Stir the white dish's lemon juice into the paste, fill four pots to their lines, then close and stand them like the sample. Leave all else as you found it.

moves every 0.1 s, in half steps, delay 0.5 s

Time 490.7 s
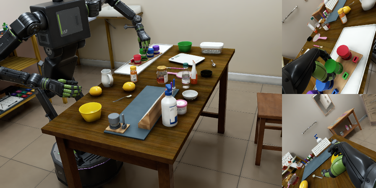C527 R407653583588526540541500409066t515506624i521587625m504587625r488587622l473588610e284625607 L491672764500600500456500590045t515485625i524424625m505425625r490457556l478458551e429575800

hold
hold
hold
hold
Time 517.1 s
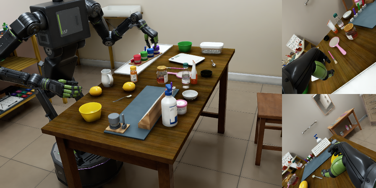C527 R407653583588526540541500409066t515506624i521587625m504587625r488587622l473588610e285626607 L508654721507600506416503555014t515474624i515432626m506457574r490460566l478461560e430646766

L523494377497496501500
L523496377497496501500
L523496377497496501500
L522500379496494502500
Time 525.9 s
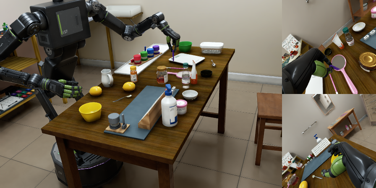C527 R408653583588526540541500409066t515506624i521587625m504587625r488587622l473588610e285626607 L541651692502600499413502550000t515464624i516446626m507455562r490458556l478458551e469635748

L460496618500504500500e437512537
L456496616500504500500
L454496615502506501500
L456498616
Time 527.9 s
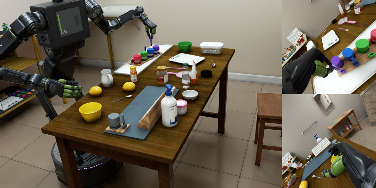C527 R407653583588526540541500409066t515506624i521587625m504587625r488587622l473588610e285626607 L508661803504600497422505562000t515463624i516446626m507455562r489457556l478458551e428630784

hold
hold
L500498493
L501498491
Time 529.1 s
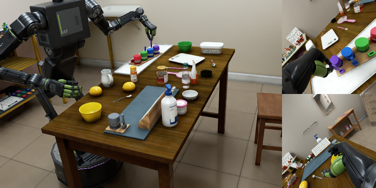C527 R407653583588526540541500409066t515506624i521587625m504587625r488587622l473588610e285626607 L508663802504600497422505562000t515463624i516446626m507455562r489457556l478458551e428631783

L493506496
L493506496
L493508496
L496508495
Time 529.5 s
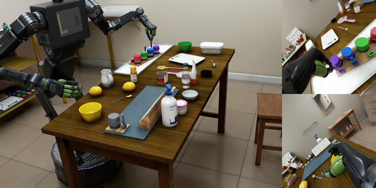C527 R407653583588526540541500409066t515506624i521587625m504587625r488587622l473588610e285626607 L508663802504600497422505562000t515463624i516446626m507455562r489457556l478458551e428631783

L499508497
L504506498
L505508499
L505508499
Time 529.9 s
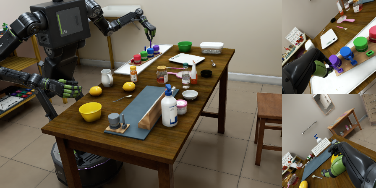C527 R407653583588526540541500409066t515506624i521587625m504587625r488587622l473588610e285626607 L507665802504600497422505562000t515463624i516446626m507455562r489457556l478458551e427632783

L501508498
L499508497
L499510497
L499510497
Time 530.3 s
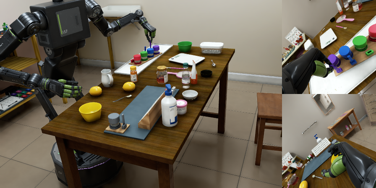C527 R407653583588526540541500409066t515506624i521587625m504587625r488587622l473588610e285626607 L507667802504600497422505562000t515463624i516446626m507455562r489457556l478458551e426633782

L499510497
L501510498
L501510498
L499508497
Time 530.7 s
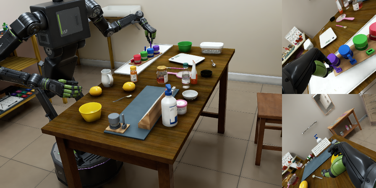C527 R407653583588526540541500409066t515506624i521587625m504587625r488587622l473588610e285626607 L507669802504600497422505562000t515463624i516446626m507455562r489457556l478458551e427633782

L499508497
L501498498t502486495i503515494
hold
hold
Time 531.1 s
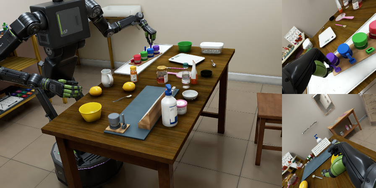C527 R407653583588526540541500409066t515506624i521587625m504587625r488587622l473588610e285626607 L507672802504600497422505562000t515463624i516446626m507455562r489457556l478458551e427634781

L499498497
hold
hold
Lt502488496i501513495
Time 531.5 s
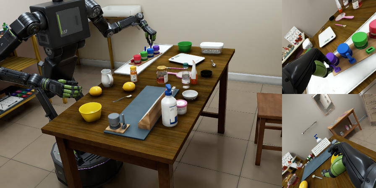C527 R407653583588526540541500409066t515506624i521587625m504587625r488587622l473588610e285626607 L507673802504600497422505562000t515463624i517446626m507455562r489457556l478458551e427634781

Lt501495499i500505498
Lt500501500i500499500
Lt500503500i501497500
Lt500505500i500496500
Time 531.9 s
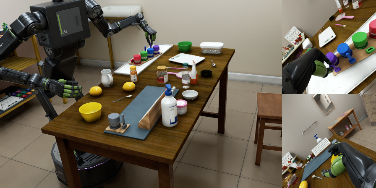C527 R407653583588526540541500409066t515506624i521587625m504587625r488587622l473588610e285626607 L507673802504600497422505562000t515463624i517446626m507455562r489457556l478458551e427634781

Lt500507500i499492499m500501504r500501504l500501503
Lt500504500i498494500
Lt500501500i499496500m500501508r500502507l501502506
Lt500499500m500500504l500501503
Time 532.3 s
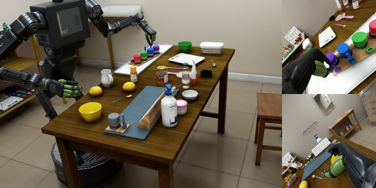C527 R407653583588526540541500409066t515506624i521587625m504587625r488587622l473588610e285626607 L507673802504600497422505562000t515465624i517444626m507455562r489457556l478458551e427634781

Lm500500502r500499503l500500503
Lt500499500m500500502r500500502l500500502
Lr500500502
Li499501500r500501502
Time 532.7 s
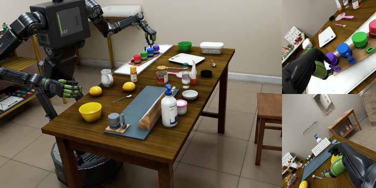C527 R407653583588526540541500409066t515506624i521587625m504587625r488587622l473588610e285626607 L507673802504600497422505562009t515471624i516437626m507456566r490458559l478459554e427634781

Lt500503500i499497500m500500502l501500501
L501488498t500504500i499496500m500500502
L501478498t500504500m500500502
L502466489m500500502l500501501
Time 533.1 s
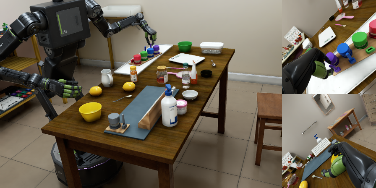C527 R407653583588526540541500409066t515506624i521587625m504587625r488587622l473588610e285626607 L507673802504600497422505562008t515470624i516437626m507456570r490459564l478460558e427634781

L501456478
L503456455
L505462431500498500500
L508468406500496500500
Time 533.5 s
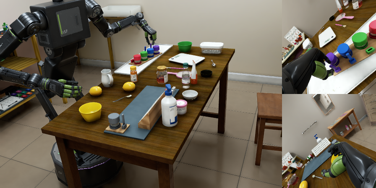C527 R407653583588526540541500409066t515506624i521587625m504587625r488587622l473588610e285626607 L507672802504600497422505562011t515472624i515435626m507456573r490460566l479460559e427634781

L511474389501496503500
L512478380501496503500
L511480377500496500500
L511482377500496500500
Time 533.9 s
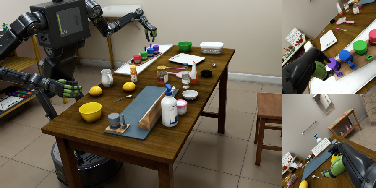C527 R407653583588526540541500409066t515506624i521587625m504587625r488587622l473588610e285626607 L507664797504600497422505562014t515474624i515433626m507456574r490460566l478461560e426634782

L509484376499496502500
L511486377499496502500
L511490377500496500500
L512492375500496500500e538518466
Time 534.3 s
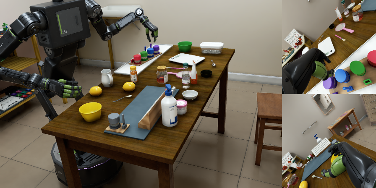C527 R407653583588526540541500409066t515506624i521587625m504587625r488587622l473588610e285626607 L510658772503600499419503559014t515474624i515433626m507456574r490460566l478461560e424639777

L510494374500496500500
L511496377500496500500
L511496377499496502500
L511494377499496502500
